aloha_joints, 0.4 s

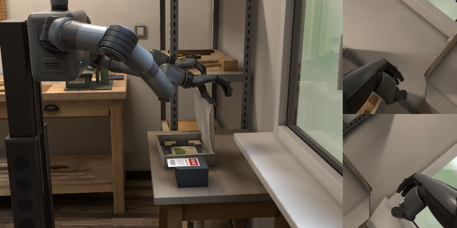R joints 75 61 -104 110 -16 -55 108, 648 -94 295, 62 -5 -79, 76 29 58, 40, tips 17 19 124, 26 75 124, 6 75 124, -15 75 121. L joints 2 57 -28 120 -20 -47 65, 593 272 293, 59 17 -79, -81 11 -58, 24, tips 17 -27 124, 25 -67 125, 6 -67 125, -14 -68 121. Torso joints 811. Base. Camera 446 -1736 699, 1 96 -27, 100 -1 0
[0.044, 0.988, -0.493, 2.093, -0.350, -0.812, 1.128, 0.25, 0.017, -0.027, 0.124, 0.025, -0.067, 0.125, 0.006, -0.067, 0.125, -0.014, -0.068, 0.121, 1.310, 1.065, -1.809, 1.915, -0.271, -0.968, 1.882, 0.41, 0.017, 0.019, 0.124, 0.026, 0.075, 0.124, 0.006, 0.075, 0.124, -0.015, 0.075, 0.121, 0.811, 0.000, 0.000, 0.000]

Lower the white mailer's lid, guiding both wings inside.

[0.014, 0.889, -0.518, 1.979, -0.505, -0.739, 1.178, 0.25, 0.017, -0.027, 0.124, 0.025, -0.067, 0.125, 0.006, -0.067, 0.125, -0.014, -0.068, 0.121, 1.245, 0.973, -1.834, 1.791, -0.363, -0.958, 1.959, 0.42, 0.017, 0.019, 0.124, 0.026, 0.075, 0.124, 0.006, 0.075, 0.124, -0.015, 0.075, 0.121, 0.809, 0.000, 0.000, -0.001]
